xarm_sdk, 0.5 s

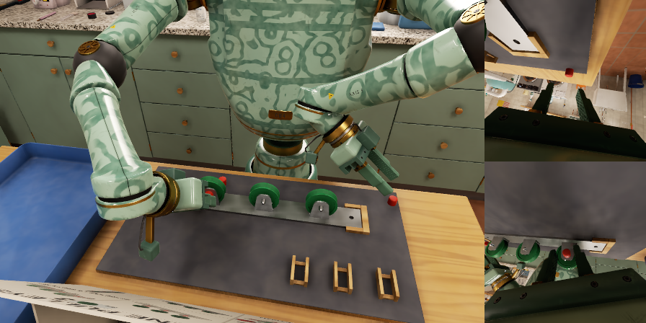R 461 -117 59, -64 25 -72, 0 -95 -32, 32. L 345 235 64, 29 76 -59, -94 34 -3, 44. Base. Camera 894 58 522, -76 -16 -62, -19 98 -2
right.set_servo_cartesian([461.3, -117.2, 59.1, -156.2, 37.6, 14.8])
right.set_gripper_position(244)
left.set_servo_cartesian([345.5, 235.0, 63.7, -177.4, 53.9, -107.7])
left.set_gripper_position(338)
base.move(0.0, 0.0, 0.0)

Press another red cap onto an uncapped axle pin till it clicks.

right.set_servo_cartesian([461.2, -117.4, 59.2, -156.2, 37.6, 14.9])
left.set_servo_cartesian([345.0, 238.7, 56.7, -179.5, 55.6, -110.2])
base.move(0.0, -0.2, 0.0)
